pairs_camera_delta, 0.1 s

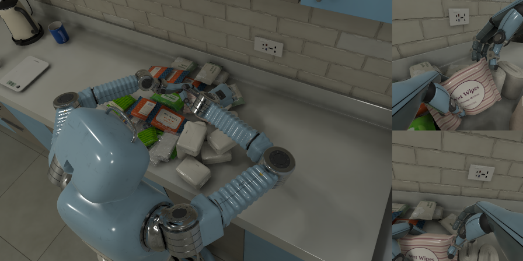R 70 -124 1208, -33 30 90, 72 -54 44, 45, tips 16 57 128, 25 118 127, 6 119 127, -11 120 122, -28 122 106. L -8 -101 1305, 30 88 37, -80 44 -41, 9, tips 17 -75 127, 25 -102 127, 7 -100 128, -12 -97 122, -28 -98 106. Camera 1048, -11 -57 -82

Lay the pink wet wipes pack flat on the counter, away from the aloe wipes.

R: position x=-12 y=+11 z=+18 rotation rx=+0.2 ry=+0.3 rz=+0.3 grip=-10 thumb thumb_x=+0 thumb_y=+5 thumb_z=-1 index index_x=+0 index_y=-5 index_z=+0 middle middle_x=+0 middle_y=-5 middle_z=+0 ring ring_x=+0 ring_y=-5 ring_z=+0 little little_x=+0 little_y=-5 little_z=+0 | L: position x=+0 y=+0 z=+0 rotation rx=+0.0 ry=+0.1 rz=-0.1 grip=-9 thumb thumb_x=+0 thumb_y=-8 thumb_z=-3 index index_x=-1 index_y=+6 index_z=-1 middle middle_x=+0 middle_y=+3 middle_z=-1 ring ring_x=+0 ring_y=+1 ring_z=+0 little little_x=+0 little_y=-1 little_z=+0
